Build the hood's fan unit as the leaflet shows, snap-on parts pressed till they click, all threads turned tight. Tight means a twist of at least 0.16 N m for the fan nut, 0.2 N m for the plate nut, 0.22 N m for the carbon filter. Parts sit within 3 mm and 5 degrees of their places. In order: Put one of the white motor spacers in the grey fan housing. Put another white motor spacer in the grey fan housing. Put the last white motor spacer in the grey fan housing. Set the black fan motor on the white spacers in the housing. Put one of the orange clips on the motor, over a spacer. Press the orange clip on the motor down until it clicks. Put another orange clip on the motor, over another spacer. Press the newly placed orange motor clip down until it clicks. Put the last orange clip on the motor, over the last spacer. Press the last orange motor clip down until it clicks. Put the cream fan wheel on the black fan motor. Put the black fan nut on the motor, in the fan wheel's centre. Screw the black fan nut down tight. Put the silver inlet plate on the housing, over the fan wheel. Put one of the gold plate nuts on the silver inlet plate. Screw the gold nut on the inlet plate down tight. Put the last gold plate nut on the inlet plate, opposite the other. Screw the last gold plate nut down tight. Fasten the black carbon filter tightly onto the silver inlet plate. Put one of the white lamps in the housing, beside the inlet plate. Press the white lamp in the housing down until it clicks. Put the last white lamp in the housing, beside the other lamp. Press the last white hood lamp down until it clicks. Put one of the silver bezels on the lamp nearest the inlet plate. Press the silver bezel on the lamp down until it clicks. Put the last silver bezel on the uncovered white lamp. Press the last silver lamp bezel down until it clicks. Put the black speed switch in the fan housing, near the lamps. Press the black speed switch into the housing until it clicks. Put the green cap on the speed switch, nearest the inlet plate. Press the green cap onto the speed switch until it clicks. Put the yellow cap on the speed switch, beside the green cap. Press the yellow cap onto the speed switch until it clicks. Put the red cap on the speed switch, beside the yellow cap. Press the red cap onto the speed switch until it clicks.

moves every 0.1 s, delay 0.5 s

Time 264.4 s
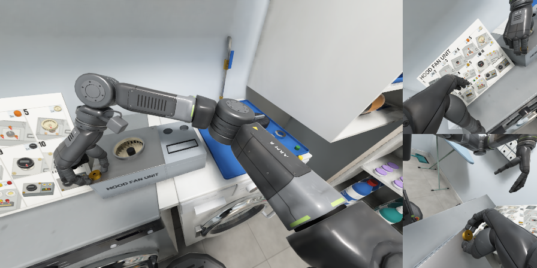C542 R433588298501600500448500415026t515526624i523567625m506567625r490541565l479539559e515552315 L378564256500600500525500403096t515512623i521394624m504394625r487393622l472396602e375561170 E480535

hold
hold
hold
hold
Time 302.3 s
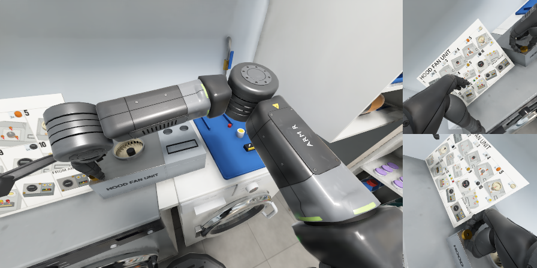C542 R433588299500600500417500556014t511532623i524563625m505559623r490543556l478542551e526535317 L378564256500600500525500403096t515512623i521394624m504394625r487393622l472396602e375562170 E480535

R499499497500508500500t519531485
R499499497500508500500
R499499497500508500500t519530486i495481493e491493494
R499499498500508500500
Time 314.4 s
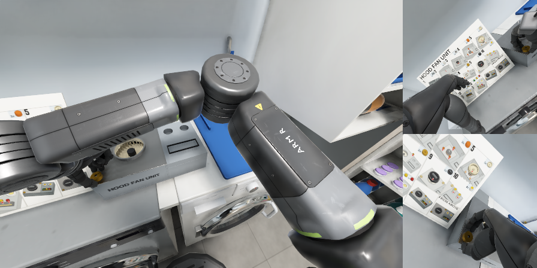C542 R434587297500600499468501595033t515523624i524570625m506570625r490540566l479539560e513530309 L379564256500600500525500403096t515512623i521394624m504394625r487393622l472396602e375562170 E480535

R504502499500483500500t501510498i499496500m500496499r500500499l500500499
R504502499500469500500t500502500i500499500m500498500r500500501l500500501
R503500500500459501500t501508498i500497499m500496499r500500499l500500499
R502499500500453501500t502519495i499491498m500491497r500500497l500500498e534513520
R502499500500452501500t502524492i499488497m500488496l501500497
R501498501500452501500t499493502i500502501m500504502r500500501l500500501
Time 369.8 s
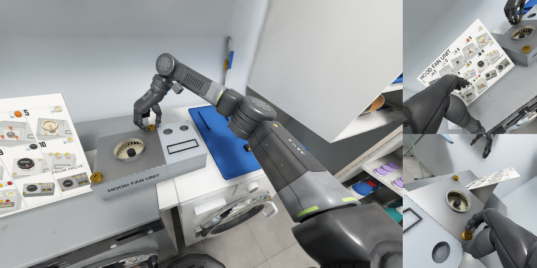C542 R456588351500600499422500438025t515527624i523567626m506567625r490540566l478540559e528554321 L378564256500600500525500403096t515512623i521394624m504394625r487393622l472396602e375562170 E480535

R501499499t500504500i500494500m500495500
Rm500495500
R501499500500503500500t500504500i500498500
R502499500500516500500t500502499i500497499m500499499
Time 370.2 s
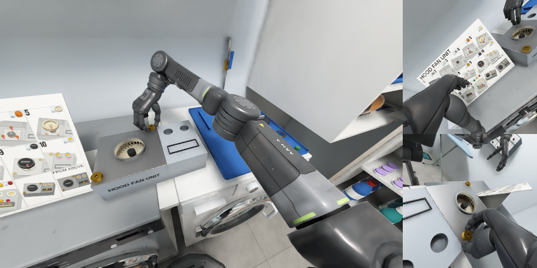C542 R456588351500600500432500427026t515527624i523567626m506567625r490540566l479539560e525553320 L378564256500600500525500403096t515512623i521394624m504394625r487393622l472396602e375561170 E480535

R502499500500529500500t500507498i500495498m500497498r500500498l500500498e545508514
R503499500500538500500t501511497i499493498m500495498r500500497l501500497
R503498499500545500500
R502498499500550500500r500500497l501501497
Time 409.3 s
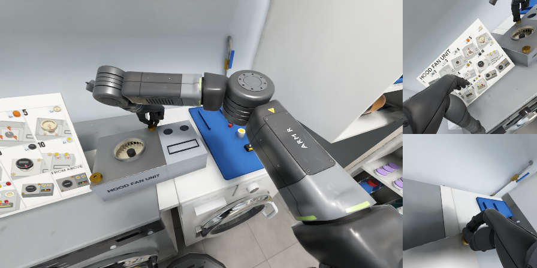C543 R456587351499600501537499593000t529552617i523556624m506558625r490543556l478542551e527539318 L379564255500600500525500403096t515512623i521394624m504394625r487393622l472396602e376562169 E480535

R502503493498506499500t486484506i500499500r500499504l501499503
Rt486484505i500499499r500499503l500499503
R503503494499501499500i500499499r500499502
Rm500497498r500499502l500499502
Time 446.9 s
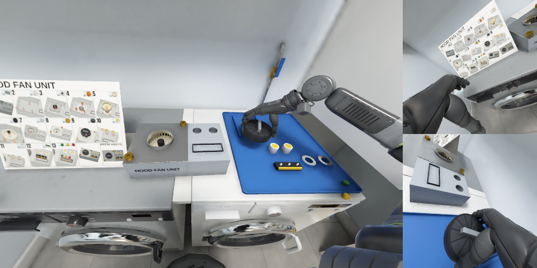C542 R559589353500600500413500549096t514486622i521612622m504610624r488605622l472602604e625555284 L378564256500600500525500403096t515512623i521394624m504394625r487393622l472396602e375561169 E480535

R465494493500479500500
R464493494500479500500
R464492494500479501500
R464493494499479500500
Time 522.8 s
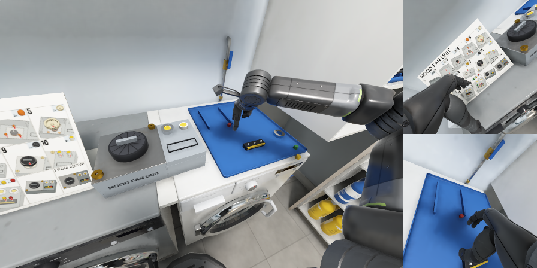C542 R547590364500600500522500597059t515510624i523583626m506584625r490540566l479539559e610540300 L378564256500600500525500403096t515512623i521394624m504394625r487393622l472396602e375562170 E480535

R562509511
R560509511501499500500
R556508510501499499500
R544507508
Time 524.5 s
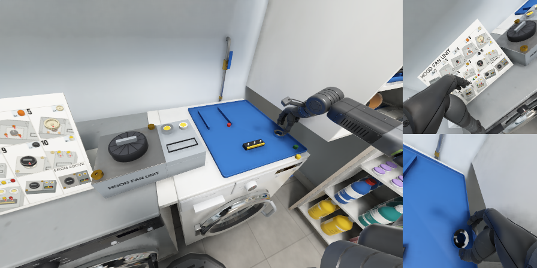C542 R603601374500600500517500598059t515510624i523583626m506584625r490540566l479539559e628558277 L378564256500600500525500403096t515512623i521394624m504394625r487393622l472396602e375562170 E480535

hold
R499505500
R499511500
R499516500
R500517501
R500515500
R500511500t500503500i500498500m500497500
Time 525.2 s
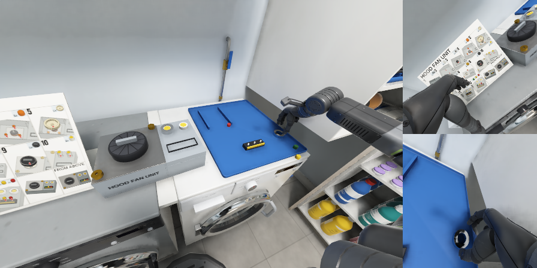C542 R602601374500600500517500598059t515510624i523583626m506584625r490540566l479539559e628558277 L378564256500600500525500403096t515512623i521394624m504394625r487393622l472396602e375562170 E480535

R499506500t500505500i500496500m500495500
R499504500t500505500m500495500
Rt500505500i500495500m500495500
Rt500504500i500495500m500495500
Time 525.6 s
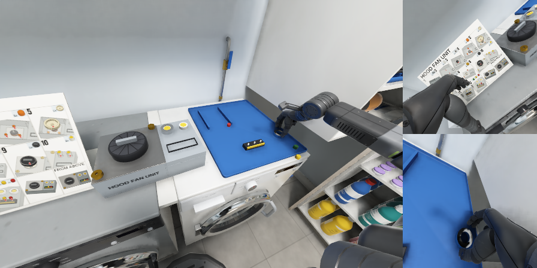C542 R602608374500600500517500598059t515510624i523583626m506584625r490540566l479539559e628558277 L378564256500600500525500403096t515512623i521394624m504394625r487393622l472396602e375562170 E480535

Rt500504500i500494500m500495500
Rt500499500i500494500m500501500
Rt500502500i500498500m500499500
Rt500507499i500498499m500497499r500500499l500500499
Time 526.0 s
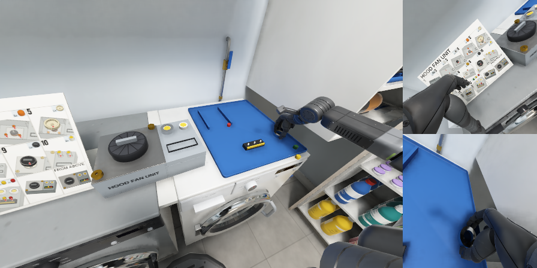C542 R602610374500600500517500598050t515515624i523579626m506579625r490540566l479539559e628558277 L378564256500600500525500403096t515512623i521394624m504394625r487393622l472396602e375562170 E480535

Rt501511499i500497499m500495499r500500497l501500497
hold
Ri500495499m500495499r500500497l501501497
R500496500r500500497
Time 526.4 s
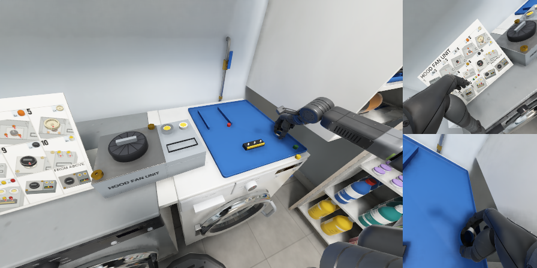C542 R602610374500600500517500598046t515515625i523574626m506577625r490540566l479539559e628558277 L378564256500600500525500403096t515512623i521394624m504394625r487393622l472396602e375562170 E480535

R499490500r500500497l500500498
R494486500r500500497l500500498
R486487498
R474488497r500501497l500501498
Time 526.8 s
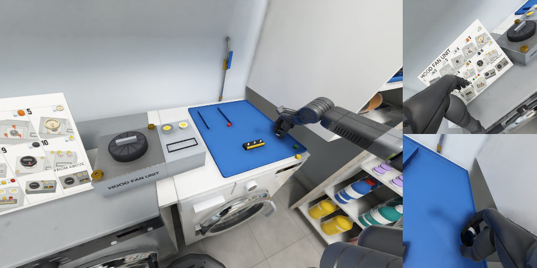C542 R602610374500600500517500598044t515517624i524575626m506576625r490540563l479539557e628558277 L378564256500600500525500403096t515512623i521394624m504394625r487393622l472396602e375562170 E480535

R462489495
R451488494e492488517
R444488492r500501499l500501498e489483520 Le500498498
R441486492e485480524 Le500499499
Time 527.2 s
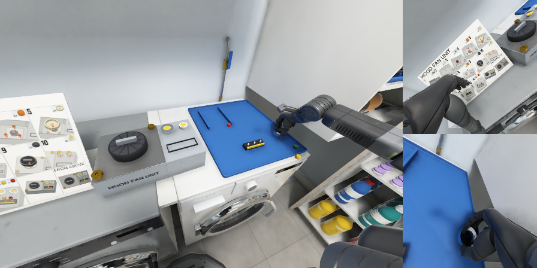C542 R601607374500600500517500598044t515517625i524574625m506576625r490540560l479540554e628558277 L378564256500600500525500403096t515512623i521394624m504394625r487393622l472396602e374562170 E480535

R440487492e481481526
R439487492r499501499e478480529
R441486492e474479530
R439485492e471476530
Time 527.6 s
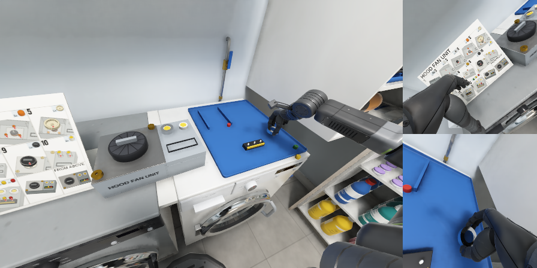C542 R585603372500600500517500598044t515517625i524574625m506576625r490541557l478541552e625554283 L378565256500600500525500403096t515512623i521394624m504394625r487393622l472396602e375562170 E480535

R440486492e467476530
R440487491e464477529
R440486491e459476528
R440486491
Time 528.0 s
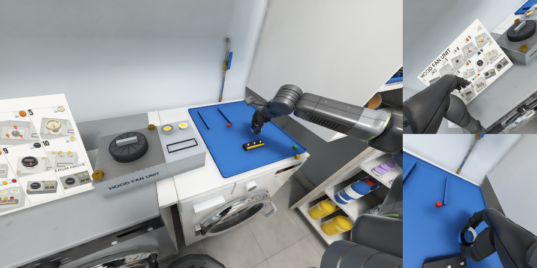C542 R562598368500600500517500598044t515517625i524574625m506576625r490542556l478542551e617546294 L378564256500600500525500403096t515512623i521394624m504394625r487393622l472396602e374562170 E480535

R441486492
R441486492
R441486492e450482518
R442487491e447483515
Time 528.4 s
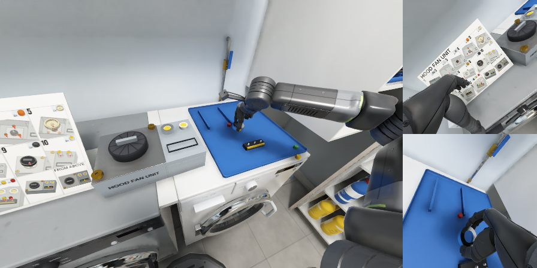C542 R539592365500600500517500598044t515517625i524574625m506576625r490542556l478542551e603537305 L378564256500600500525500403096t515512623i521394624m504394625r487393622l472396602e375562170 E480535

R441486491500499500500e446485512
R446487492t502510498i499496499r500501500e450490509
R453489493e456491505
R466494495500500501500
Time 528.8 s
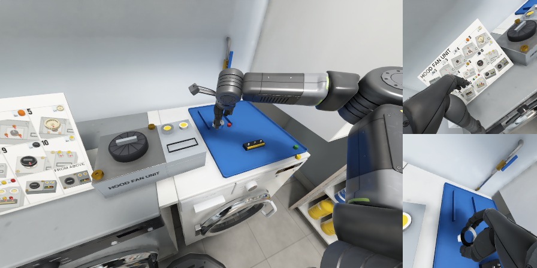C542 R516587362500600500517500598044t515517625i524574625m506576625r490542556l478542551e585530314 L378564256500600500525500403096t515512623i521394624m504394625r487393622l472396602e375562170 E480535

R478499496
R490505498
R497507499
R500507500
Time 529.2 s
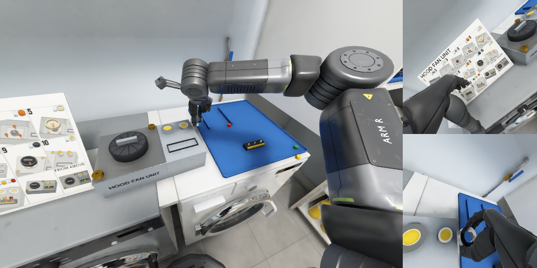C542 R494583359501600500517500599044t516517624i524574625m506576625r490543556l478542551e565525318 L378564256500600500525500403096t515512623i521394624m504394625r487393622l472396602e375562170 E480535

R501506500t500509499i499495500
hold
R501501499
hold
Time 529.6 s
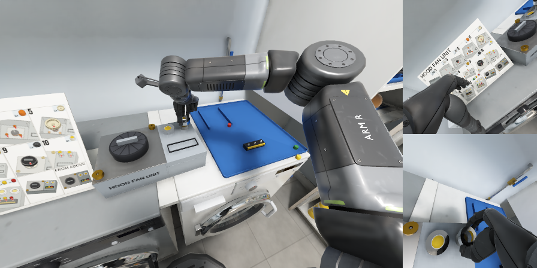C542 R486583358500600500517500599044t516517624i524575625m506576625r490543556l478542551e560525319 L378565256500600500525500403096t515512623i521394624m504394625r487393622l472396602e375562170 E480535

hold
hold
hold
hold
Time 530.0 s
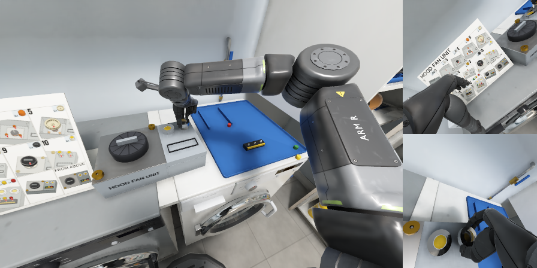C542 R486585358500600500517500599044t516517624i523574626m506576625r490543556l478542551e559526319 L378565256500600500525500403096t515512623i521394624m504394625r487393622l472396602e375562170 E480535

hold
R503498499t499509499
hold
hold
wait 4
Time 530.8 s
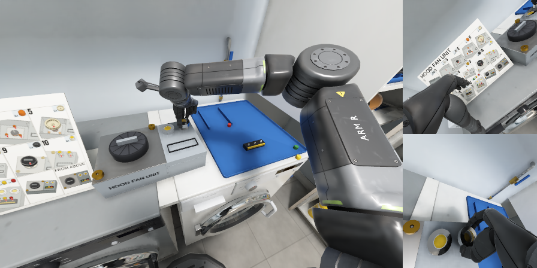C542 R486585358500600500517500599044t515517624i523574626m506576625r490543556l478542551e560526319 L378565256500600500525500403096t515512623i521394624m504394625r487393622l472396602e375562170 E480535

hold
hold
R502500499
R502502499
R502504499
R501505500
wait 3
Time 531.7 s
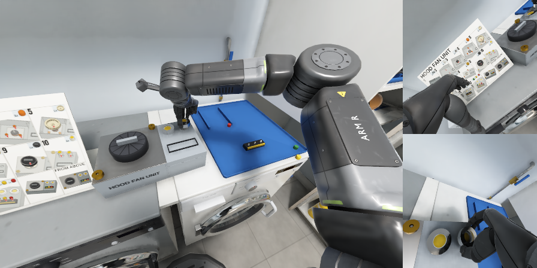C542 R486586358500600500517500599044t515516624i523574626m506576625r490543556l478542551e560526319 L378565256500600500525500403096t515512623i521394624m504394625r487393622l472396602e375562170 E480535

R502502499t502512499i500495499m500495499
R502506499t501511499
Rt500504500i500498500m500498500
R501502500t499499500i499500500m500501500
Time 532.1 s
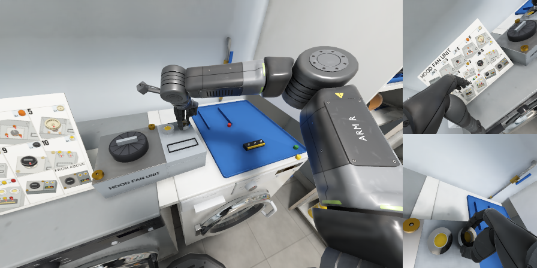C542 R486587358500600500517500599044t515516624i523574626m506576625r490543556l478542551e560527319 L378565256500600500525500403096t515512623i521394624m504394625r487393622l472396602e375562170 E480535

Rt499498500i499501500
Rt500498500i500502500m500502500
Rt500498500i500503500m500503500
Rt500496500i500504500m500504500
Rt500498500i500505500r500499502l500499502
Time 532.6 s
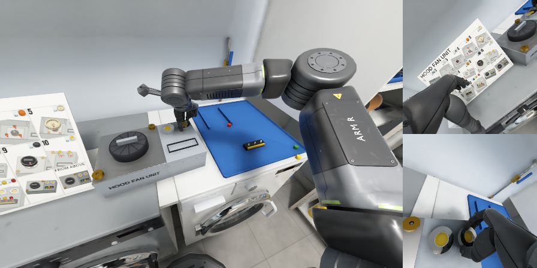C542 R486589358500600500517500599046t515515624i523575626m506577625r490543556l478542551e560528320 L378565256500600500525500403096t515512623i521394624m504394625r487393622l472396602e375562170 E480535

Rr500497504l500499503
Rt500501500r500498506l501498506
R501498500r500499503l500500504
R502494499r500500502l500500502
R503489499t500503500i500497500m500497500r500500504l501499504
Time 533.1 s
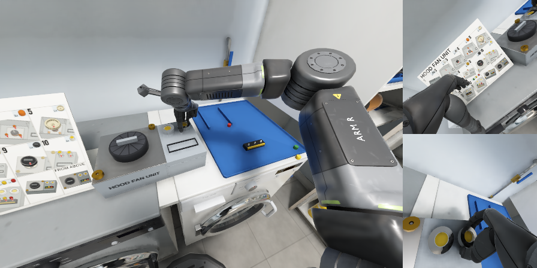C542 R486589358500600500517500599053t515512624i523579626m506580625r490543556l478542551e560528320 L378565256500600500525500403096t515512623i521394624m504394625r487393622l472396602e375562170 E480535

R504488499t500508500i500492500m500491500
R503491499t500512500i500488500m500488500r500500503
R502495499t500511500i500489500m500490500
Rt501504499i500497499m500498499
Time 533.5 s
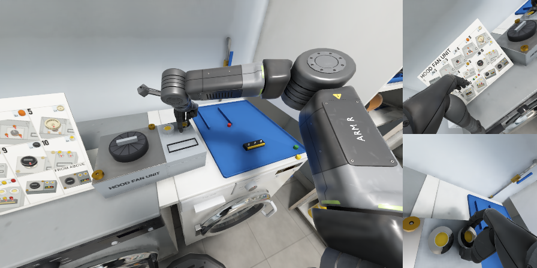C542 R486589358500600500517500599054t515512624i523581626m506581625r490540562l478540556e560528320 L378565256500600500525500403096t515512623i521394624m504394625r487393622l472396602e375562170 E480535

Rt501507498i500498499m500496498r500500498l500500498
Rt501512496i500496498m500493497r500500497
Rt501512497i499495499r500500497l501500497
R501501499m499493498r500500497l501501497
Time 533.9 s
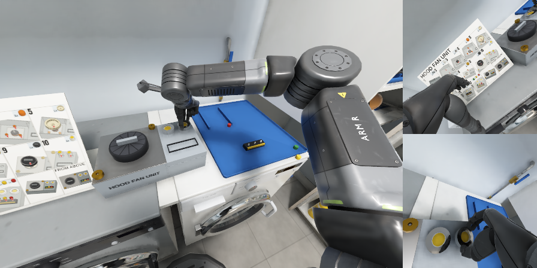C542 R487585358500600500517500599035t515522625i523572626m506572626r490540566l479539560e561527319 L378565256500600500525500403096t515512623i521394624m504394625r487393622l472396602e375562170 E480535

R500504499r500500497
R500507498r500500497l500500498
R500509498m500494498r500500497l500500498
R501511497l500500498e498502501
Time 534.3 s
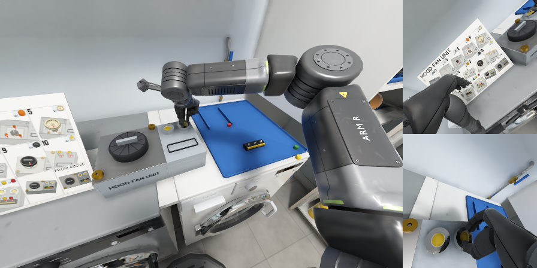C542 R487585358500600500517500599021t516533622i523566624m507571625r490540564l479539558e561527319 L378565256500600500525500403096t515512623i521394624m504394625r487393622l472396602e375562170 E480535

R501512497r500501497l500501498
R501513497l500501498
hold
R501512497r500501499l500501499
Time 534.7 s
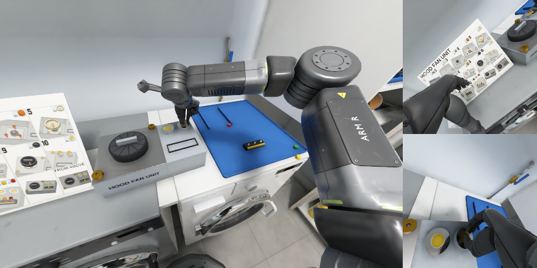C542 R487586358500600501517499599015t517538621i522564624m506570625r490540560l479539555e560527319 L378565256500600500525500403096t515512623i521394624m504394625r487393622l472396602e375562170 E480535

R501507497l500501499
R501502496t500499500
R501498497t499494501i501505501m500499499r500500501l500500501
R501495497t499483503i501511502m500506500r500499506l501497503
